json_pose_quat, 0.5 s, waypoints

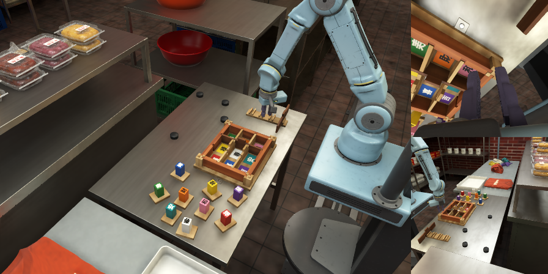R 429 -12 137, -1 0 -100, -69 -72 1, 18. Camera 142 1046 938, 35 -67 -66, -88 -48 3
{"arm": {"position": [0.429, -0.012, 0.137], "rotation": [0.001, 0.927, -0.374, -0.004], "gripper": 0.018}}

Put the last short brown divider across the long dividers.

{"arm": {"position": [0.401, -0.099, 0.127], "rotation": [0.004, 0.791, -0.612, -0.004]}}
